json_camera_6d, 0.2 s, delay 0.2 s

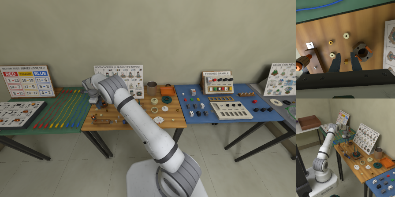R -389 62 858, -1 71 71, 7 -71 71, 26. Base. Camera 710, 0 -71 -71
{"arm": {"position": [-0.389, 0.062, 0.858], "rotation": [-0.998, -0.052, 0.044, 0.068, -0.706, 0.705], "gripper": 0.026}, "base": [0.000, 0.000, 0.000]}

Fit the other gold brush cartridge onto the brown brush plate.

{"arm": {"position": [-0.366, 0.065, 0.856], "rotation": [-0.997, -0.058, 0.050, 0.076, -0.705, 0.705], "gripper": 0.030}, "base": [0.000, 0.000, 0.000]}
